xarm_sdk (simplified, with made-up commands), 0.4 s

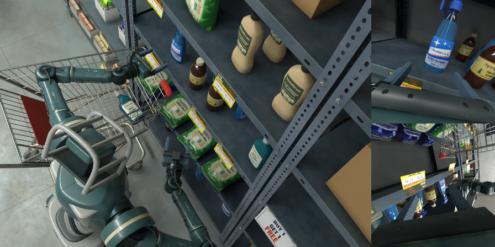R 434 38 940, 64 76 -9, -77 64 1, 77. L 560 402 1028, 99 7 -15, 8 -100 6, 103. Base. Camera -58 -551 2522, 32 36 -88, 82 -56 7
right.set_servo_cartesian([434.0, 37.7, 939.7, 173.8, 84.6, -136.1])
right.set_gripper_position(592)
left.set_servo_cartesian([560.0, 402.2, 1028.5, 158.1, -80.9, 26.2])
left.set_gripper_position(793)
base.move(0.0, 0.0, 0.0)

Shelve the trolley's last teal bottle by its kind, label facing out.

left.set_servo_cartesian([524.0, 417.8, 984.6, 157.1, -65.0, 37.3])
base.move(0.0, -0.2, 0.0)
